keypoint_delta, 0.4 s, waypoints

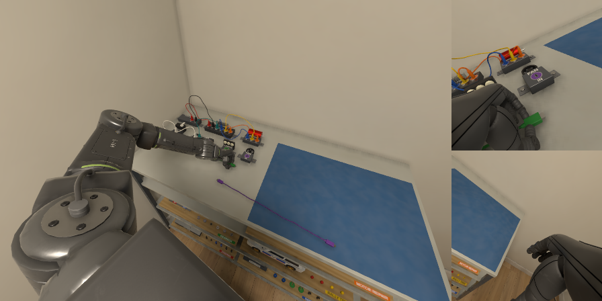R 510 312 -96, 0 100 0, 59 0 81, 81, tips 13 -10 103, 18 89 104, 3 90 105, -11 90 102, -24 88 86. L 26 625 509, 30 94 -15, -45 0 -89, 4, tips 15 -27 90, 15 -49 92, 5 -37 58, -8 -34 52, -18 -33 47. Base. Head 37 46. Camera 622, 0 72 70, 100 0 0

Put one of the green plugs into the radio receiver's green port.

R499500500t500500500i500500500r500500500 L501479500501500503497500495t500497499i500503499m500500498r500499497l500499498 B500500500
